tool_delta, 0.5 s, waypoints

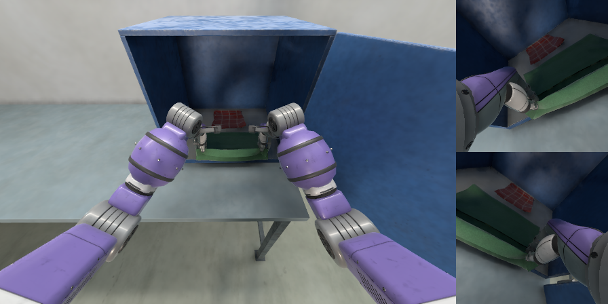R 134 411 442, -1 100 1, 4 -1 100, 0, tips 15 38 125, 22 51 126, 4 49 125, -13 47 122. L -99 411 439, 2 100 1, 7 1 -100, 0, tips 14 -38 125, 22 -51 126, 3 -49 125, -12 -47 122. Base. Head 0 45. Camera 1306, 0 71 71, 100 0 0

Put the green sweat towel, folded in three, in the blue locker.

R501544495499503496500t506547472i496473485m501486492r500501500 L502456495500502505500t507454472i496529484m502512493r500500500 B500500500
